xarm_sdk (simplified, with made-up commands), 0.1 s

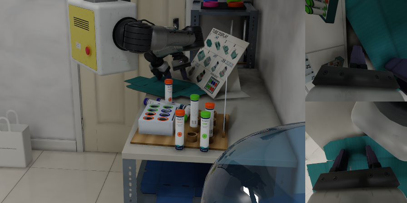R 458 223 884, 50 16 -85, 34 -94 3, 49. L 547 158 885, 12 -34 -93, -87 41 -26, 0. Base. Camera -741 -1607 1528, 49 80 -34, 85 -52 0
right.set_servo_cartesian([457.8, 222.6, 883.9, 178.2, -31.7, 20.8])
right.set_gripper_position(447)
left.set_servo_cartesian([547.2, 157.6, 884.7, -164.3, -14.2, -119.1])
left.set_gripper_position(0)
base.move(0.0, 0.0, 0.0)

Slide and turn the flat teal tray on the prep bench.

right.set_servo_cartesian([457.1, 219.8, 868.9, 177.7, -31.4, 20.9])
right.set_gripper_position(452)
left.set_servo_cartesian([545.3, 157.2, 883.9, -164.3, -14.3, -119.1])
base.move(-0.1, 0.0, 0.0)
